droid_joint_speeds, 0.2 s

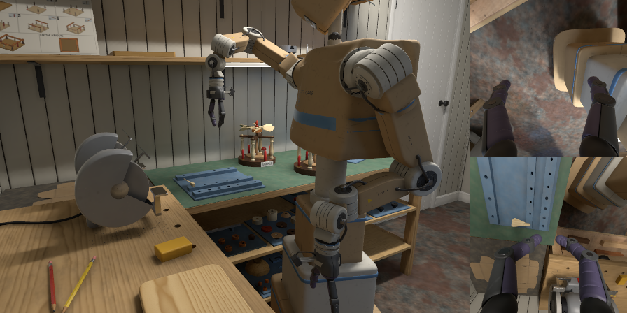R joints 136 44 -127 115 -72 27 39, 355 -320 1087, 1 3 -100, -45 90 3, 22, tips 0 -20 146, 0 19 147. L joints -34 -8 1 114 32 -78 54, 130 290 705, 0 0 -100, 0 -100 0, 126, tips 0 75 146, 0 -74 147. Torso joints 559. Base. Camera 428 951 1263, -11 -96 -24, -99 12 -1

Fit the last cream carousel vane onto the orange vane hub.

[-0.50, -0.03, -0.17, -0.29, 0.25, -0.45, 1.09, 0.82, 0.000, 0.000, 0.000, 0.000, 0.000, 0.000, 0.00, -0.02, 0.02, -0.01, -0.01, 0.01, -0.01, 0.00, 0.000, 0.000, 0.000, 0.000, 0.000, 0.000, 0.003, 0.000, 0.000, 0.00]
